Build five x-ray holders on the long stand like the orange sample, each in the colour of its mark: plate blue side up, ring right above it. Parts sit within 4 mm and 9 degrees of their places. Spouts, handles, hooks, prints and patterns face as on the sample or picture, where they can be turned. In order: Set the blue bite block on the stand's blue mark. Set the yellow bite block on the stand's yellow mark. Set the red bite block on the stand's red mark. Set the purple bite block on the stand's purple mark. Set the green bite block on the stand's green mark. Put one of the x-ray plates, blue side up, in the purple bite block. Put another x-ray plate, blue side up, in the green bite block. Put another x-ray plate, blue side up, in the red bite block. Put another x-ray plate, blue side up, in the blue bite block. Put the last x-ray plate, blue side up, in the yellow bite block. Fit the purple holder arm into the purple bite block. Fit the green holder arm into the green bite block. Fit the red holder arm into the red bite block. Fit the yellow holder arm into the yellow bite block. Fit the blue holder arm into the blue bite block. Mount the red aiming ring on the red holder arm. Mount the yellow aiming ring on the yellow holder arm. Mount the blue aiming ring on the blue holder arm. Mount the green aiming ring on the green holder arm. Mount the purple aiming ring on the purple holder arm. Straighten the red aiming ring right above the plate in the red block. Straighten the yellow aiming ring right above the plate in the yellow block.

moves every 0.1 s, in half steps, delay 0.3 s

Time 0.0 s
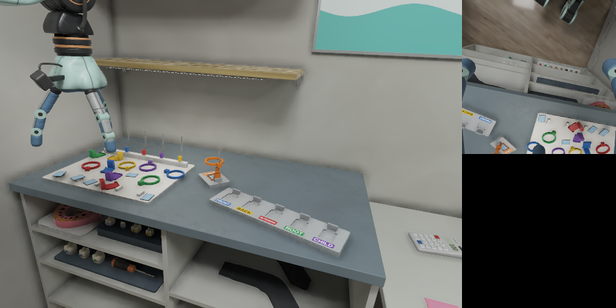C521 R434549385500600501419499559142t500418647i571541647m429541647e385496314

hold
R500494500
R500480500e500482500
R500464500e499464498
R500454500e499456498
R500450500e500460500
R501452502e501462502
R501460502e501462502
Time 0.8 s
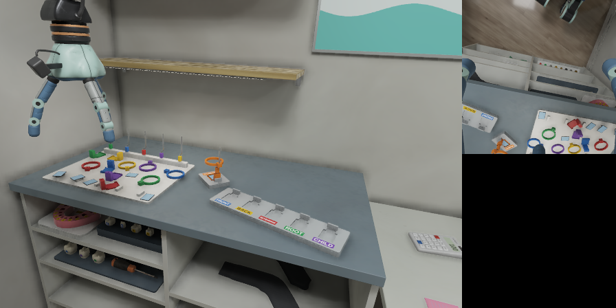C521 R434543385500600501419499558142t500418647i571541647m429541647e385492314

R500470500e499460498
R500484500e499468498
hold
hold
hold
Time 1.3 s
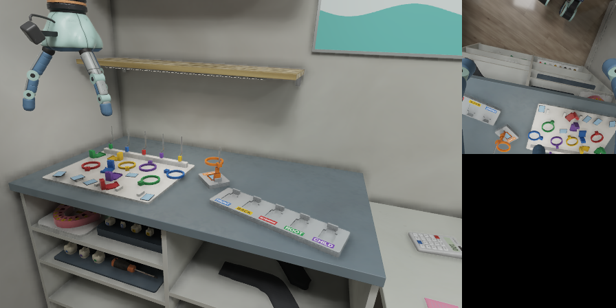C521 R434531385500600501419499558142t500418647i571541647m429541647e385479314

hold
hold
B504500503
B513499509
B526498516
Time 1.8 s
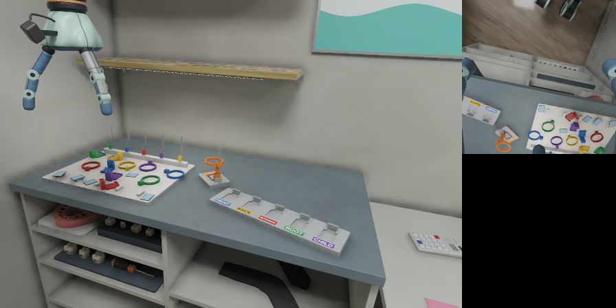C521 R434532385500600501419499558142t500418647i571541647m429541647e385479314

B538498523
B548498530
B555497535
B559497537
B563498540
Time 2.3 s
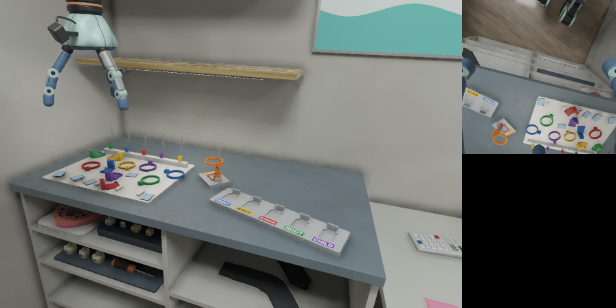C521 R439532401500600501415499553142t500418647i571541647m429541647e394479327

B563498540
B561498539
B556498536
B550498532
B541498526
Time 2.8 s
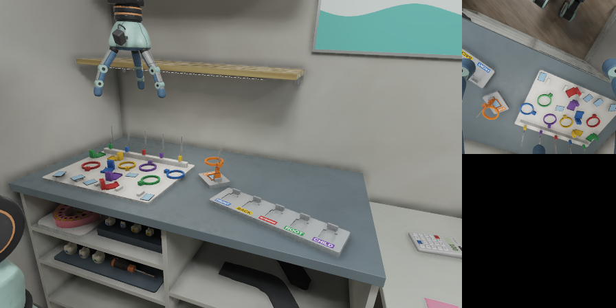C521 R445532436500600501408499539142t500418647i571541647m429541647e412479356

B530498519
B519498512
hold
hold
hold
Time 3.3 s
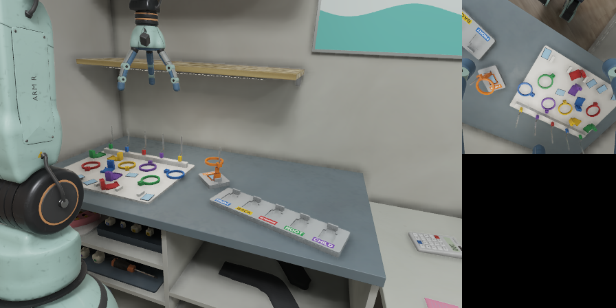C521 R446532457499600500405499531142t500418647i571541647m429541647e420479373

hold
hold
hold
hold
hold
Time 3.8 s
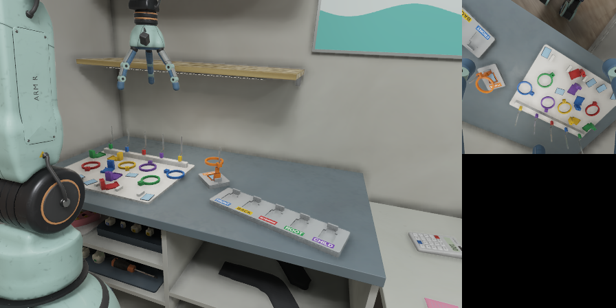C521 R446532457499600501405499531142t500418647i571541647m429541647e421479374

E493502
E475507
E457512
E453513
E467509
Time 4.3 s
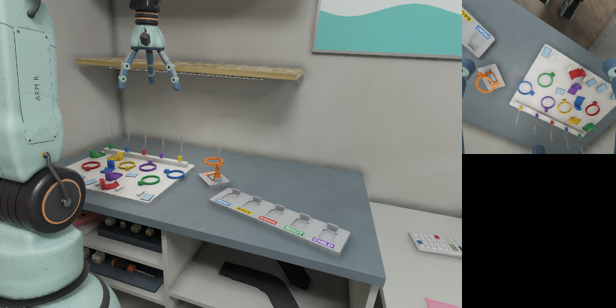C521 R446532457499600501405499531142t500418647i571541647m429541647e421479375

hold
hold
hold
hold
hold
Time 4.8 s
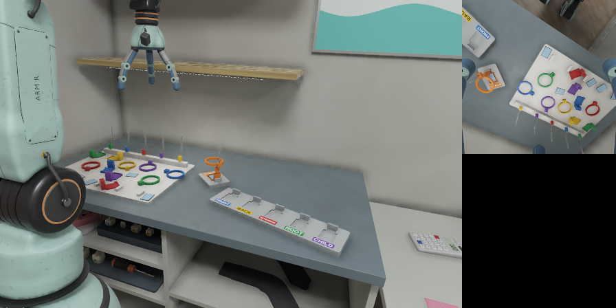C521 R446532457499600501405499531142t500418647i571541647m429541647e421479375

hold
R494506506t500508500i493496500m507496500
R487512513t500512500i490494500m510494500
R483518518t500511500i490495500m510495500
R479524523t500508499i491495499m509495499
R475532528500498500500t500506500i491495500m509495500
R472536530t500505500i491494500m509494500
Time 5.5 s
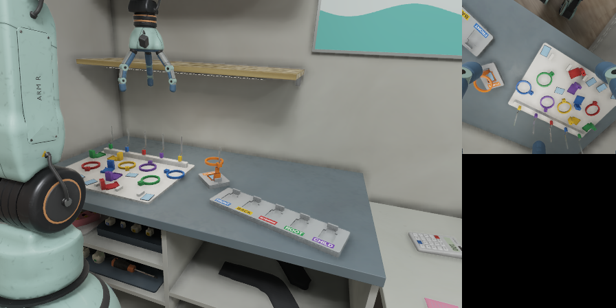C521 R444534460500600501405499531125t500429647i561535647m439535647e422479376

R471538533500498500500t500506500i490494500m510494500
R470538534502496499500t500507500i490494500m510494500
R467540533501494502500t500508500i490494500m510494500
R467540533501494502500t500508500i490494500m510494500
R468540535t500508500i490494500m510494500
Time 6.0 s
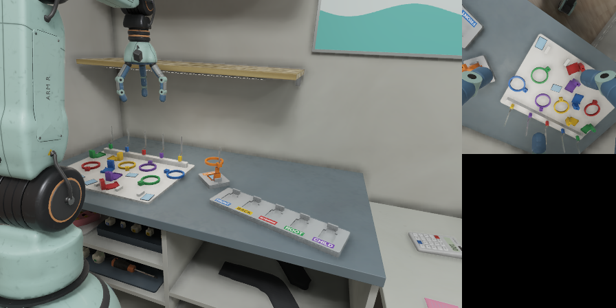C521 R436544468500600500404500529097t500439647i547527647m453527647e423480382

R468540535500496500500t500508500i489494500m511494500
R470538534500496500500t500509500i489494500m511494500
R470540534500496500500t500511500i489494500m511494500
R467540533501496502500t500512500i489494500m511494500
R468540535503496501500t500512500i490494500m510494500
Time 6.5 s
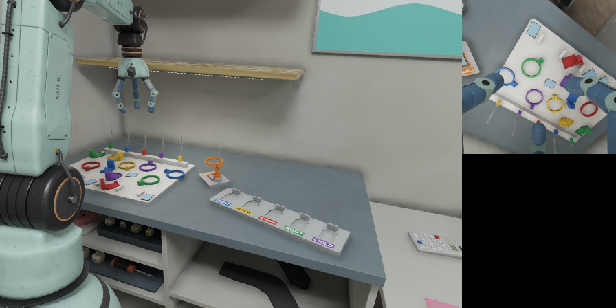C521 R428554477500600500403500525069t500450647i534519647m466519647e424482390

R468540535502494499500t500512500i495497500m505497500
R467540533500494500500t500513500i496498500m504498500
R468540535t500507500i498499499m502499499
R468540535501496502500t500508497i487493494m513493494
R470538534t500504500i499500500m501500500
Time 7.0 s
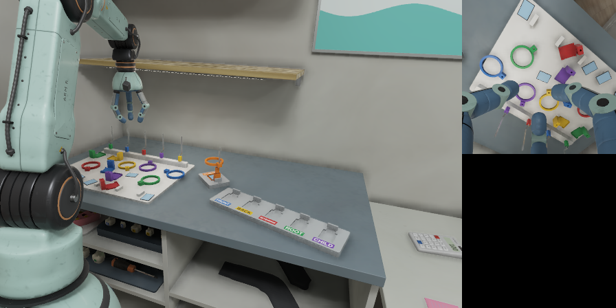C521 R418566487500600500402500520035t500471647i520512647m480512647e422486403

R469540532500496500500t500508497i491495496m509495496
R467542533500494500500t500515494i485491491m515491491
R468540535t500499501i505502502m495502502
R470538534502496499500
R470540534502494499500
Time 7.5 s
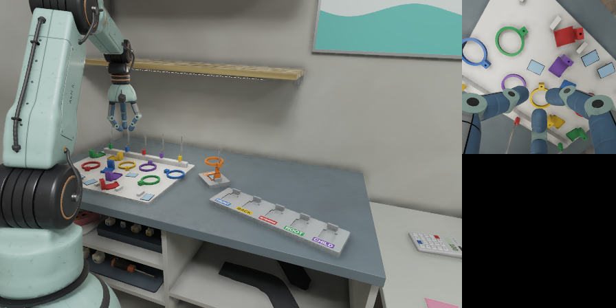C521 R409577497500600500401500516009t500483643i509506642m491506642e419492414

R468540535
R468540535501496502500
R468540535501496502500
R467540533500496500500
R470540531500496500500
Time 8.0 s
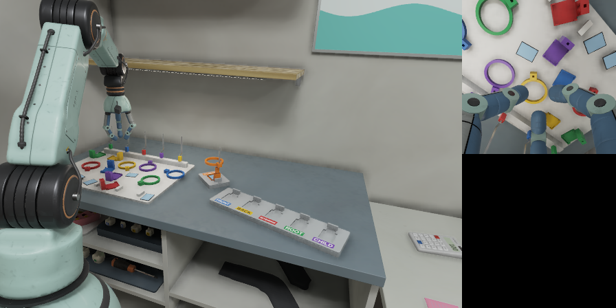C521 R401587506500600500401500513027t500478647i519510647m481510647e416498423

R475538528500496500500
R479536523
R483534518501498502500
R489530512
R493528507
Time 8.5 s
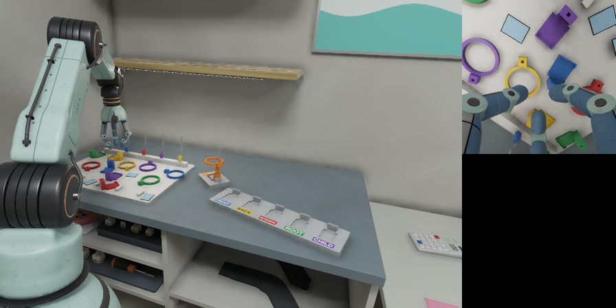C521 R393599515500600499400500509027t500478647i519510647m481510647e411509435

R496522505
R497520502
hold
R500502500
hold
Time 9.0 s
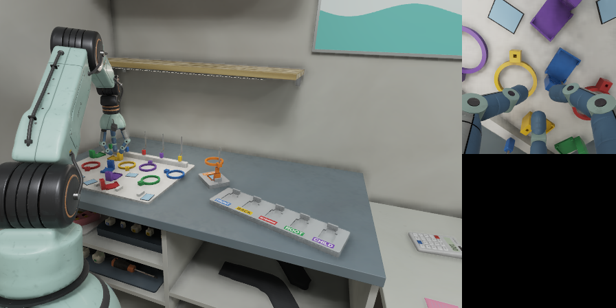C521 R391606517500600500400500508027t500478647i519510647m481510647e409513438

hold
R482514495500498500500
R469526489
R476526492
R492520498
R500518500
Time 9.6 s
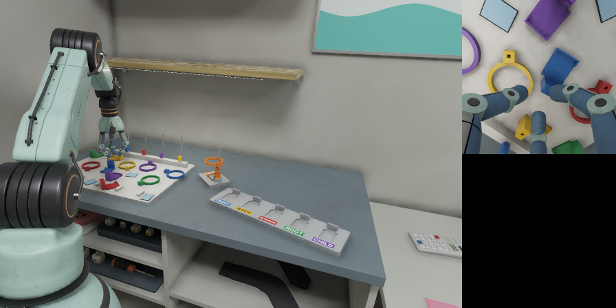C521 R387609516500600500400500507027t500478647i519510647m481510647e408513439

R502518499
R500516500
R500510500
R500506500
hold
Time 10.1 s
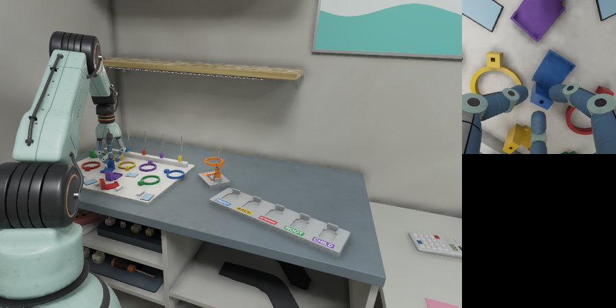C521 R386615515500600500400500507027t500478647i519510647m481510647e407515440

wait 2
Rt500505500i495498500m505498500
hold
Rt500505500i495498500m505498500
Rt500505500i495497500m505497500
Rt500505500i495497500m505497500
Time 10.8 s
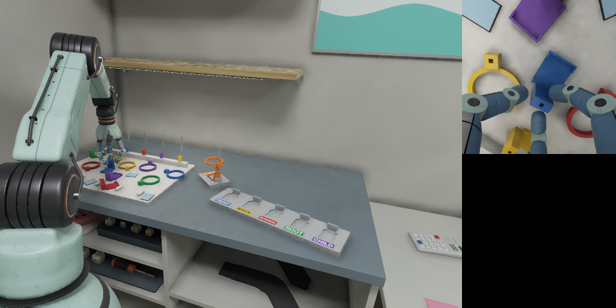C521 R386615515500600500400500507023t500480647i517510647m483510647e407515440

Rt500505500i495497500m505497500
Rt500503498i495497497m505497497
Rt500506496i491495494m509495494
Rt500509495i487493492m513493492
Ri488494493m512494493
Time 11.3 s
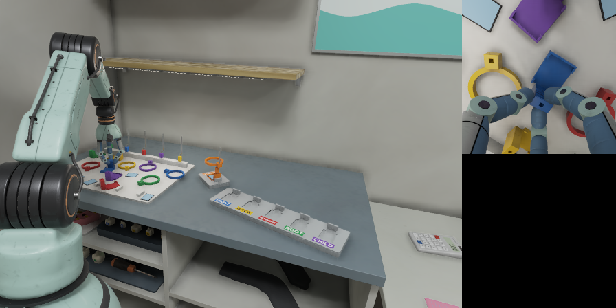C521 R386615515500600500400500507013t500485647i513507648m487507648e407515440

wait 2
R502478499
R507454493
R522442476500502500500
R543444456500506500500
R563462442501510502500
R577484435501512502500
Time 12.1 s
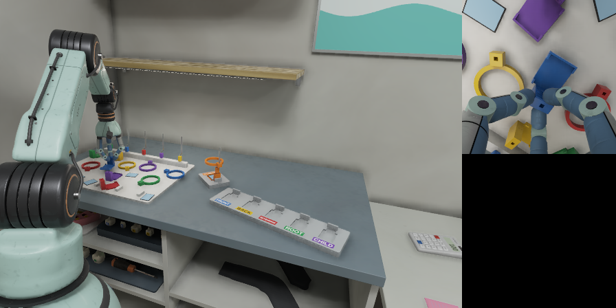C521 R388609514500600500400500507011t500486646i512507646m488507646e409510436

R586496437498512501500
R589498439498512501500
R590496444498512501500
R594496446498514501500
R593498449500514500500
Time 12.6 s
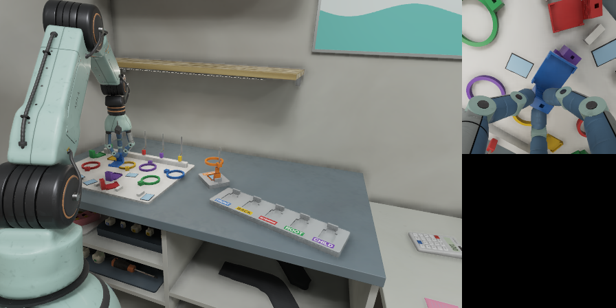C521 R407602498498600501402498517011t500486646i512507646m488507646e419496421

R594498451500512500500
R595496452498512501500
R596496457498512501500
R598498460500512500500
R598498460500512500500
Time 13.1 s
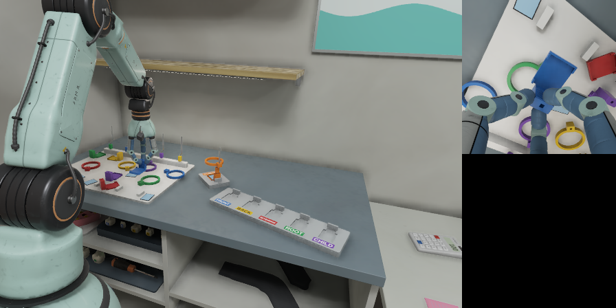C521 R433602484497600502404496529011t500486646i512507646m488507646e428490410

R599496462498512501500
R601498465498514501500
R604498468500514500500
R602498470500512500500
R603498471498512501500
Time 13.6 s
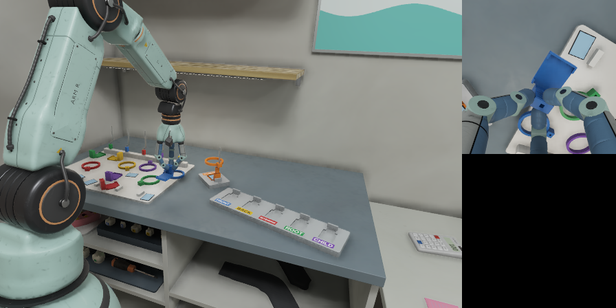C521 R461601473495600502409494541011t500486646i512507646m488507646e435489406

R602498477498512501500
R602498481500512500500
R601500487500512500500
R589508494500510500500
R572518501499506498500
